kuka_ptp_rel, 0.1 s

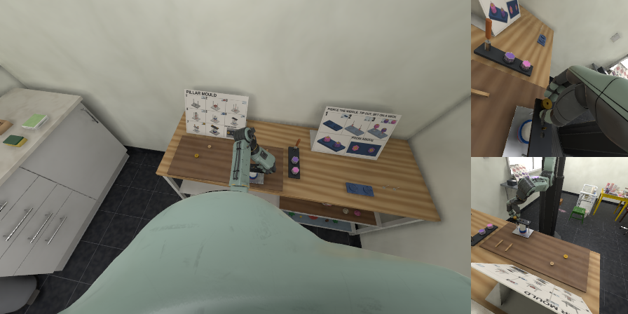R joints 16 16 85 -37 -111 99, 497 -245 149, -1 0 -100, -59 -81 0, 33, tips 19 30 149, 31 82 150, 8 82 150, -13 49 79. Torso joints 834. Camera 97 -13 979, 51 -10 -86, -19 -98 0

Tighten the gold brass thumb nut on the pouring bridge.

PTP_REL {A1 -0.06, A2 -1.23, A3 1.72, A4 -0.19, A5 1.88, A6 -3.05}
GRIP(33.3)
